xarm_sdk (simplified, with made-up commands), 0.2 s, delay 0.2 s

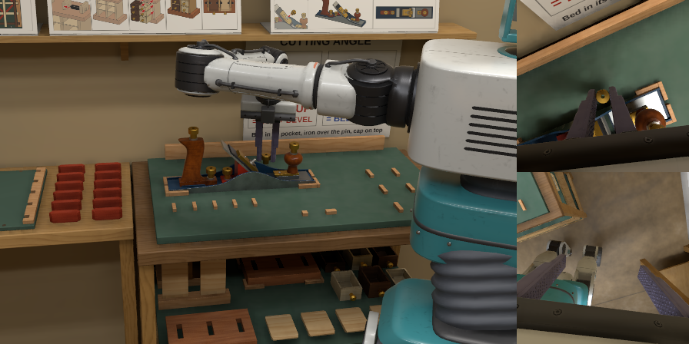R 269 -200 302, 0 0 -100, 0 -100 0, 128. L 413 502 62, 20 5 -98, 21 -98 -1, 23. Base. Camera -977 162 682, 88 23 -42, 27 -96 4
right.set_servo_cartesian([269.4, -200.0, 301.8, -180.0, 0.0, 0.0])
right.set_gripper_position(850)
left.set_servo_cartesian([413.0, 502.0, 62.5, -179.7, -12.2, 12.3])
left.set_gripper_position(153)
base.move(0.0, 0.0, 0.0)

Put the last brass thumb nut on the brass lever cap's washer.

left.set_servo_cartesian([411.4, 502.1, 72.8, -177.9, -11.9, 11.5])
left.set_gripper_position(0)
base.move(0.1, 0.1, 0.0)
